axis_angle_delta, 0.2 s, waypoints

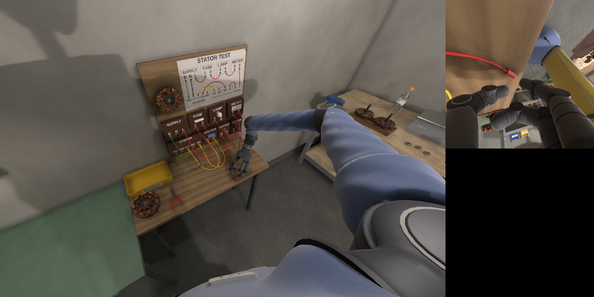R 690 -320 54, -43 55 -71, -90 -35 28, 0, tips 0 -31 170, 15 8 177, -15 -25 120. Base. Head -20 45. Camera 135 -36 931, 66 -23 -72, -34 -94 0

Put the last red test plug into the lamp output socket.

position: 0.0 0.1 -0.2; gripper: 0.0; thumb: 0.0 -0.3 0.1; index: 0.0 -0.4 -0.3; middle: 0.0 0.0 0.0
head: 0.5 -0.1
